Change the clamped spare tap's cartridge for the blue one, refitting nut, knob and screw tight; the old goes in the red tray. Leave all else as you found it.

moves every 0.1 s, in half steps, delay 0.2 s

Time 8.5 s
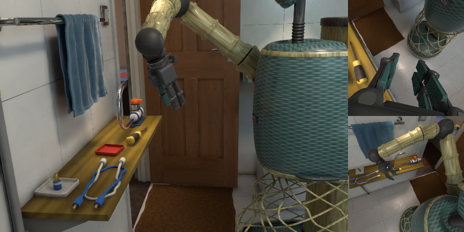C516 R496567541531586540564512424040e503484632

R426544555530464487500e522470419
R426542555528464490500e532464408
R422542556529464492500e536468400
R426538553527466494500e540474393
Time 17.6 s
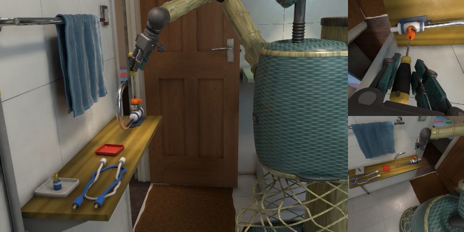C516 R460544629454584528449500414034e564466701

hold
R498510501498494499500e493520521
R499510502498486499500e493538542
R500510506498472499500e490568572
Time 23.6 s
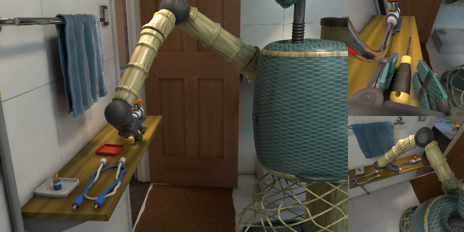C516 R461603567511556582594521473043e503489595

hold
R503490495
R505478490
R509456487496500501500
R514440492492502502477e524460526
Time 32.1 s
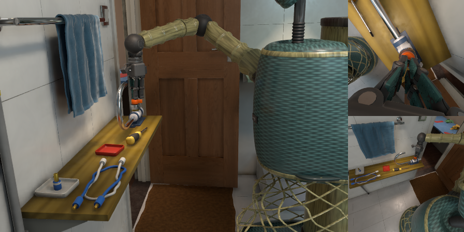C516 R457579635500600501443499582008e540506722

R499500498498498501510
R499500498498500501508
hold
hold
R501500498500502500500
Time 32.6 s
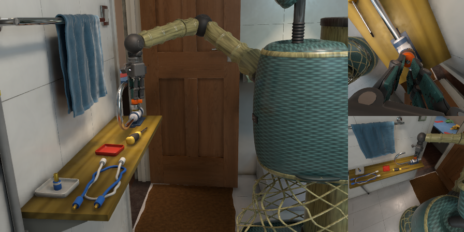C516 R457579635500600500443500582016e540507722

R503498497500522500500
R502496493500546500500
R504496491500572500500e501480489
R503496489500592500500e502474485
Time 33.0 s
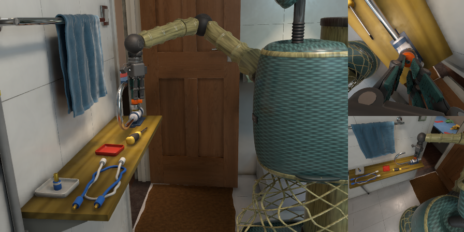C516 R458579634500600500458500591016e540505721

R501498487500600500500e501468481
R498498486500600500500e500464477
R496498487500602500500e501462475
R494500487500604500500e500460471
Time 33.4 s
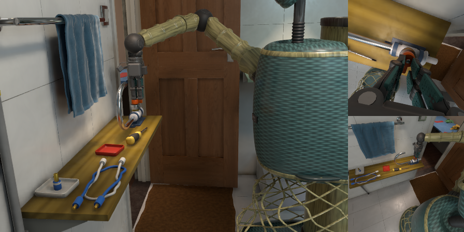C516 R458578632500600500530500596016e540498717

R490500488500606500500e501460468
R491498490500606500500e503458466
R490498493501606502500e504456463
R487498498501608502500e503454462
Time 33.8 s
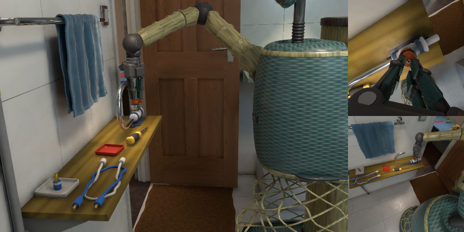C516 R456578629501600500590499545016e540489710

R485498500500610500500e505454459
R486498502500612500500e506452455
R488498503500610500500e507452452
R490498507500610500500e510450449
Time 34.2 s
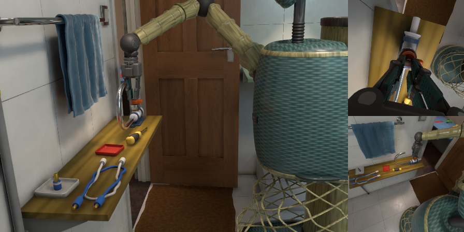C516 R453578629500600500596500473016e541482703

R491500511500610500500e512450447
R493498510501610502500e512450442
R497498511501612502500e515448437
R501498512500612500500e516450433
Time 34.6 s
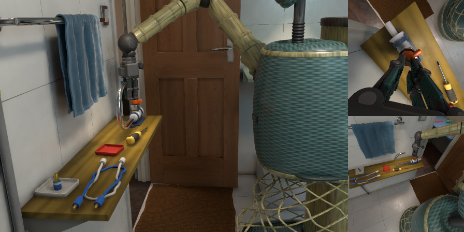C516 R451578631500600500533500406016e543468688

R504498513500612500500e514452427
R504498513500610500500e515452423
R507498510500610500500e513454417
R510498507500610500500e514458411
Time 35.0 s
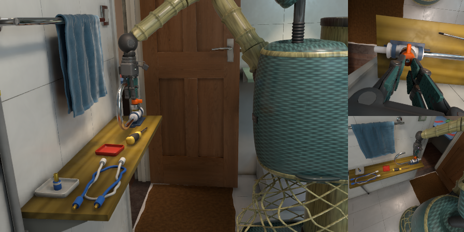C516 R451578634500600500460500408016e546460677

R512500507500610500500e512462405
R512500505500610500500e511468401
R513500502500610500500e508472398
R515504500500610500500e504478393
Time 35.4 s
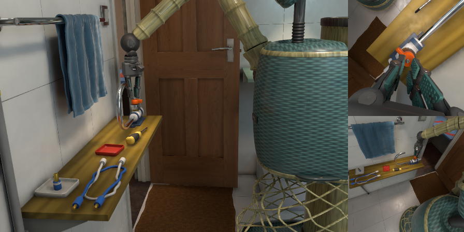C516 R453579636500600500402500480016e549449652

R515506496500610500500e501486389
R512504492500610500500e499494390
R510502491500598500500e498498401
R508502491500576500500e496502422
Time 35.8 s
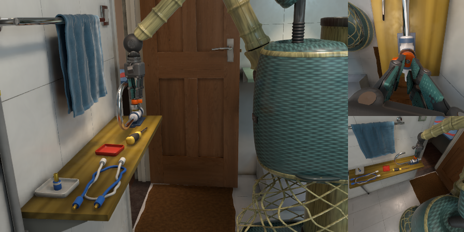C516 R456580635500600500415500552016e550446634

R505500494500548500500e498502449
R501500498500520500500
R500500500500504500484
hold
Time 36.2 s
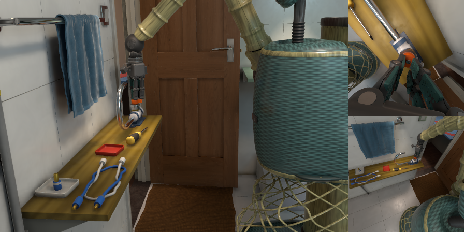C516 R457580634500600500451500587016e550446616

hold
hold
R500500500502490499500
R499500502502468499500
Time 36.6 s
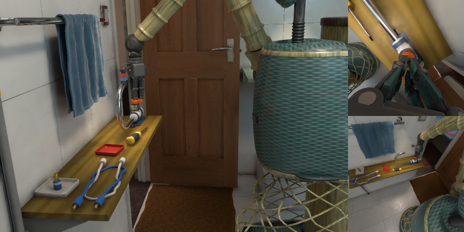C516 R457580634500600500451500587008e549446616

R495500506500438500500e503498568
R492500507500410500500
R490500507500392500500e499506613
R487500504500388500500e497512620
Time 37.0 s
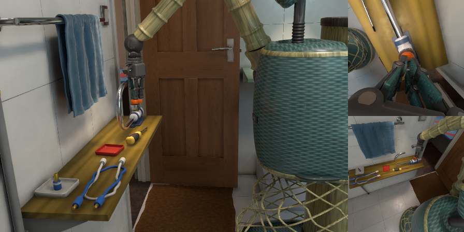C516 R456580635500600500418500557008e550446628

R486500502499388498500e494520616
R485500498499386498500e490528611
R486502496498388501500e489532607
R487502491498388501500e489538605
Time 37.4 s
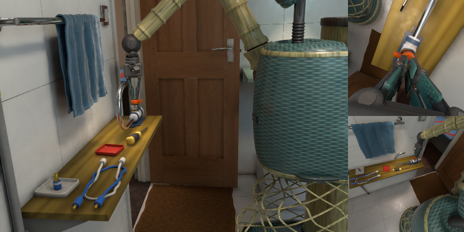C516 R453580636501600501403501474008e549450653

R488502489498388501500e486544602
R490502486498388499500e484548596
R492502486498388499500e484552588
R496502485498388501500e484554582
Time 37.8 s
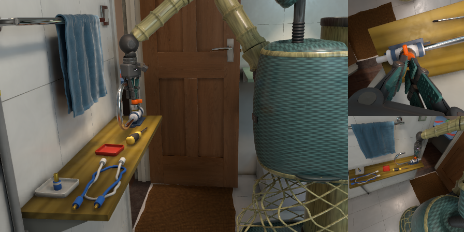C516 R451579634500600501457501410008e546458673

R497502484498388501500e485554577
R501502483498386501500e486554573
R504502484498386501500e486556567
R506502486498388499500e489556562
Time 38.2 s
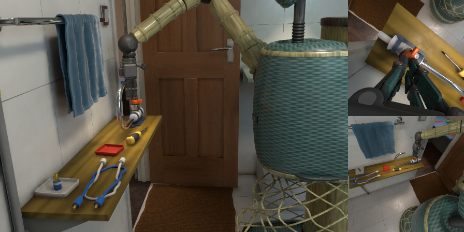C516 R451579631500600501541501409008e543469690

R509502487498388499500e489556557
R509500489498388499500e490554553
R512500492498386499500e492552550
R513500494498390499500e492550546
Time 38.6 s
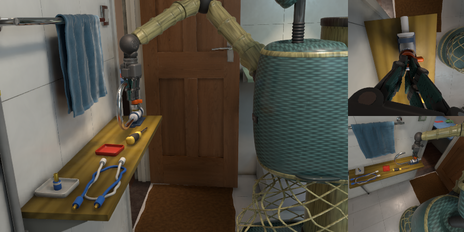C516 R453579629500600501592500461008e541478699

R512500497499392498500e493550542
R510500499499392498500e497548538
R511500503499392498500e498546536
R509500504499392498500e497542532
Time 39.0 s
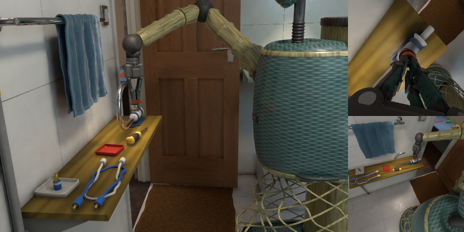C516 R456579630500600501590500543008e540488709

R506500507499400498500e498538528
R504500507499418498500e500530521
R503500503500440500500e500522515
R502500501500466500500
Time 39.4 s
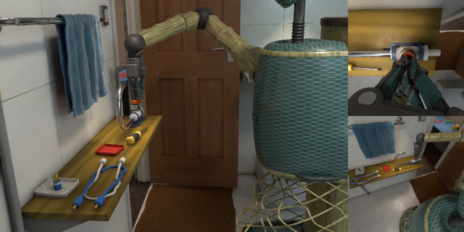C516 R458579632500600500529500596008e540499718

hold
hold
R501500496500500500510
R501500498500500500508
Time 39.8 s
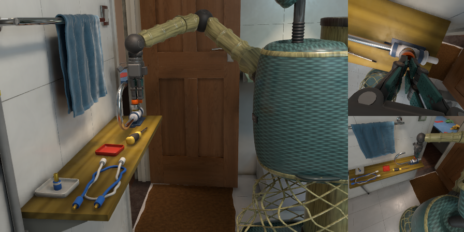C516 R458579632500600500514500599008e540501719

hold
hold
R499498498500504500500
R498496494500524500500
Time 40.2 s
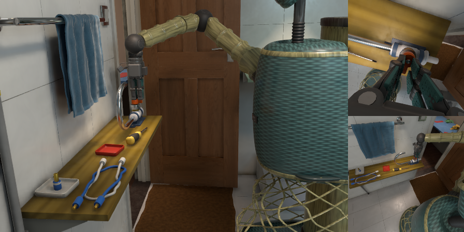C516 R458579632500600500514500599016e540501719

R498496492500548500500
R497496490500574500500e498474480
R495496489500594500500e499466473
R491498490500602500500e499462469
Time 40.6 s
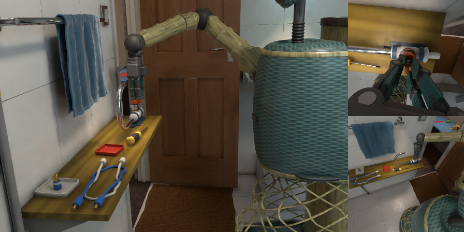C516 R457578631500600500547500588016e540497716

R489500491500606500500e498458465
R488498493500608500500e500456465
R488498495500608500500e502456462
R487498499500608500500
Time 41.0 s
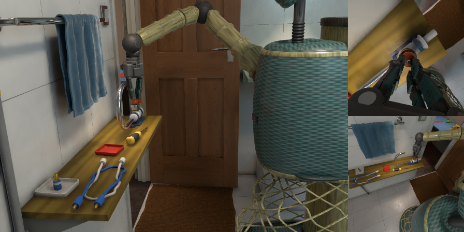C516 R455578629500600500593500537016e540490710

R488498501500610500500
R488498503500612500500e508452454
R490498507500614500500e509454454
R491498511501614502500e512450449
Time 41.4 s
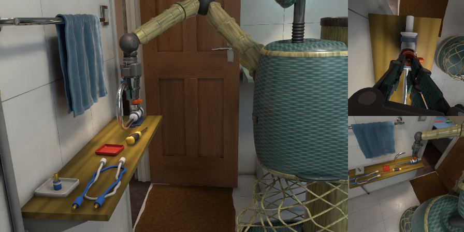C516 R452578629501600500584500446016e541477698

R493498510501614502500e512448442
R497498511500612500500e513450438
R499500513500612500500e514450433
R502498514500612500500e517450429
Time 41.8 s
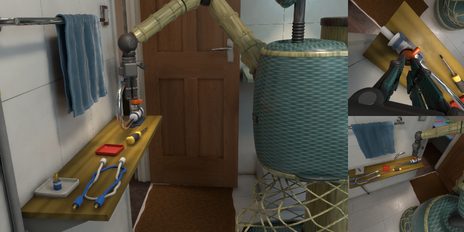C516 R451578632500600500513500401016e544466686

R506498513500612500500e517450422
R509498510500612500500e515452416
R511498509500612500500e516456410
R512498507500612500500e514460404
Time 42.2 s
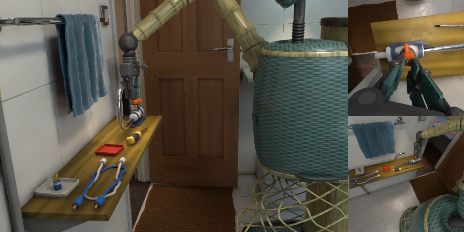C516 R451578634500600500441500419016e547458674

R514498504500612500500e510466399
R513500501500612500500e507470396
R514504498502612499500e504478393
R513506496502612499500e501486389
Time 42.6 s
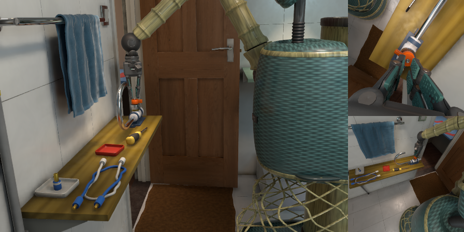C516 R454578636500600499400500493016e550449653

R512504492500612500500e501492387
R510502491500596500500e498496401
R508502493500572500500
R505500496500544500500
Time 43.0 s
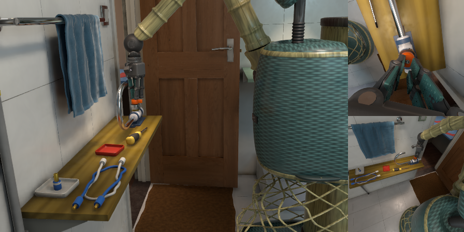C516 R457580634500600500429500570016e550446629

R502500499500518500484
hold
R500500500
hold
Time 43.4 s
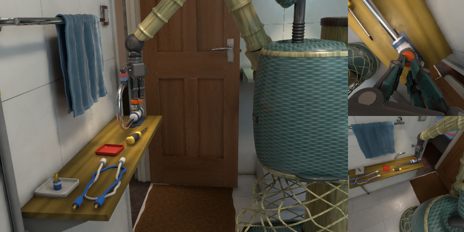C516 R458580634500600500451500587009e550446617

hold
R498498501500484500500
R497498503500462500500
R493500504500432500500e502498570
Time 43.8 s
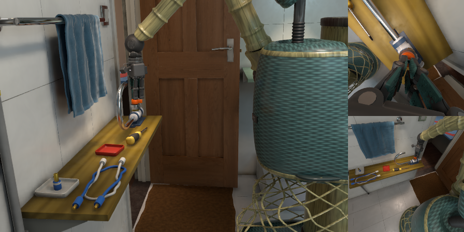C516 R457580634500600500447500585008e550446619

R490500507500406500500e500502602
R487500506500392500500e500508615
R486500502500386500500e497516618
R485500500498386501500
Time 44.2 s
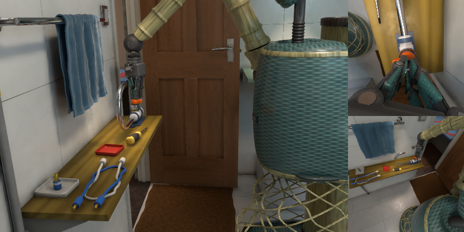C516 R456580636501600501406500535008e550446637

R484500496498386501500
R486500494498386499500e488536610
R487500491498386499500e486544610
R488502489498386501500e486548602
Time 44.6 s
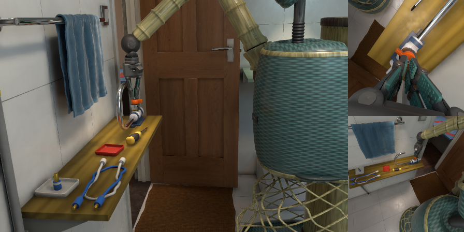C516 R453579635500600501413501451008e548452660

R490500486498386501500e485550594
R494502485498388501500e484552588
R496502485498388501500e484554582
R499500484498386501500e484556575
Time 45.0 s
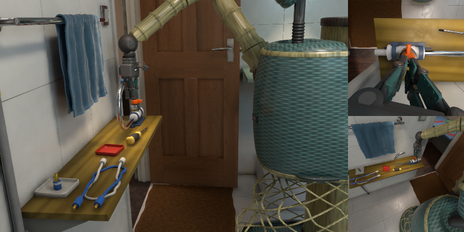C516 R451579633500600501481501402007e545462680

R502500485498386499500e486556568
R504500486498388499500e487556564
R507500488498388501500e488556560
R510500491498386501500e491554557
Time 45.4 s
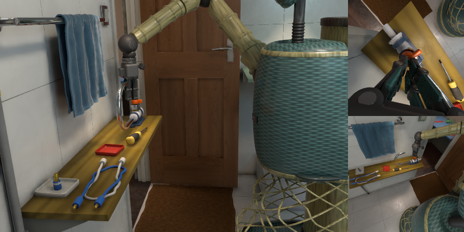C516 R452579630500600501563501422007e542473694

R510500493498386499500e492554552
R512500497499388498500e494554550
R512500499500390500500e494550545
R513500501500392500500e497546540
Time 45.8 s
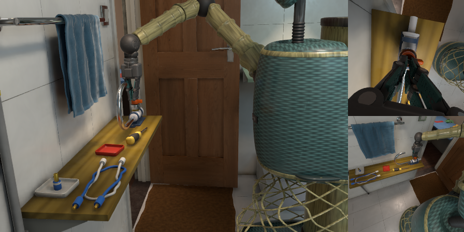C516 R454579629500600501600500497007e540485705

R511500503500392500500e498544538
R510500505500392500500e500544535
R507500508500396500500e501540531
R505498509500402500500e501536527
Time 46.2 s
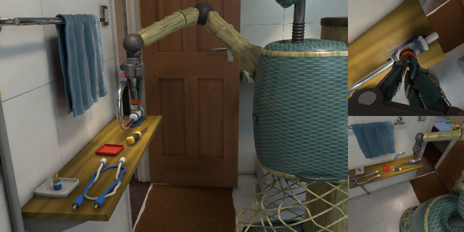C516 R457579630500600500577500564007e540492712

R502496508500420500500e500528521
R502496506500444500500e499520513
R501498502500472500500
hold
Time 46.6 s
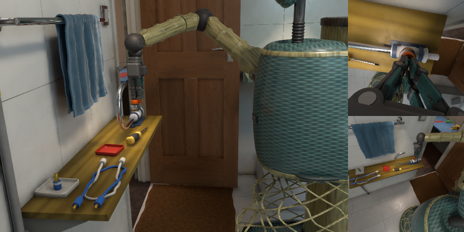C516 R458578632500600500521500598007e540500718

hold
hold
R499502498
R499504498500500500540
R499504498500500500540
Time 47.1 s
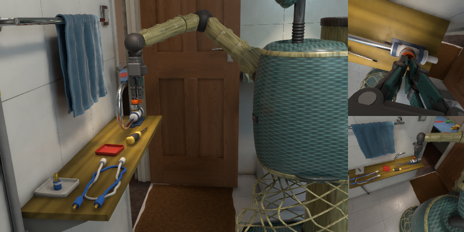C516 R458578632500600500514500599007e540501719

R499502498500500500538
hold
hold
R498496501
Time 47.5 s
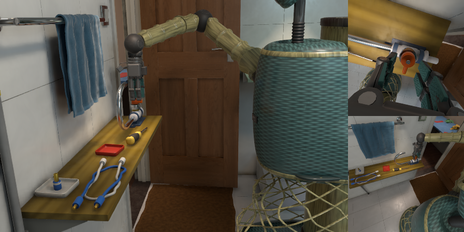C516 R458579632500600500514500599051e540501719

R496494501
R490494501
R485494500
R485496500
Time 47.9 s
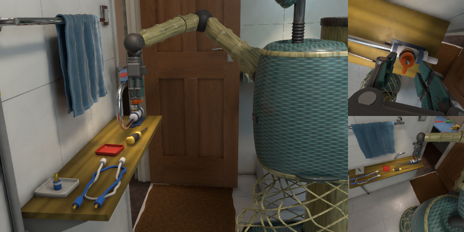C516 R456578633500600500514500599051e540501718

R490498501
hold
hold
R499500498
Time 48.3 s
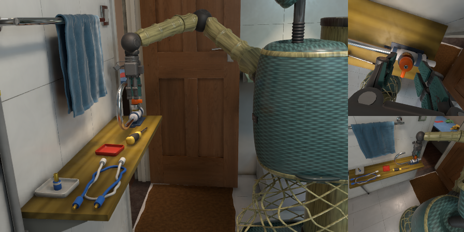C516 R454577633500600500514500599051e539500717

hold
R500500500
R502506499
R502512499
R502520499
R502524499
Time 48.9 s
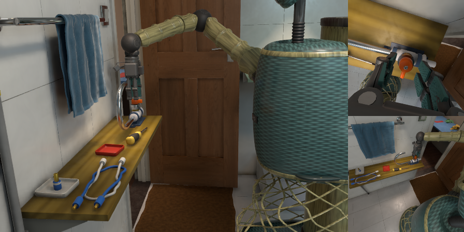C516 R454579633500600500514500599051e538501717

R500520500
R499512498
R501506498
hold
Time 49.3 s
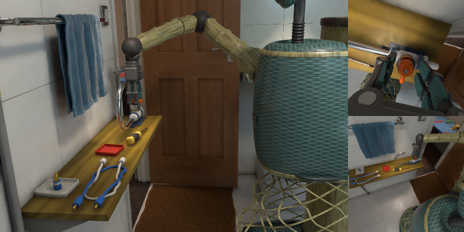C516 R454583633500600500514500599051e538502717

hold
R500498500500500500460
R500498500500500500460
R500500500500500500460
R500500500500500500461
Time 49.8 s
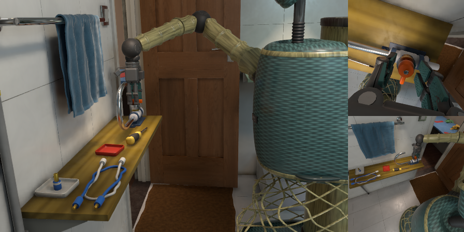C516 R454584633500600500514500599051e538502717

hold
hold
hold
R499498498
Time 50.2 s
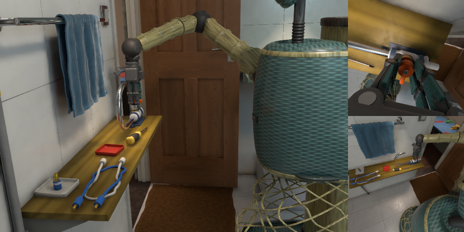C516 R454583633500600500514500599029e538502717

R499494498
R500486500
R502478499e505498503
R501474498e502498501
R499474498
R499472498
